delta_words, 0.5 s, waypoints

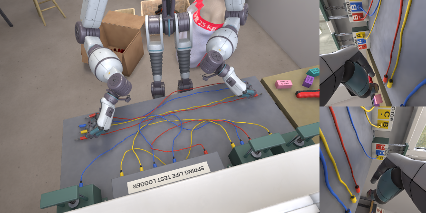R -366 765 408, -84 49 -21, 21 -6 -98, 10, tips 21 36 153, 24 79 155, 9 54 92. L 410 771 616, 85 49 20, -23 1 97, 10, tips 21 -37 153, 23 -79 155, 9 -54 93. Camera 828, -5 82 57, 100 6 0

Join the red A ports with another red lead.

R left 7 down 9 near 3 cw 1 close 1t500501499i500501500m500500500 L right 13 down 28 away 20 tipaway 7 tipleft 2 close 1t500500500i500500500m500500500
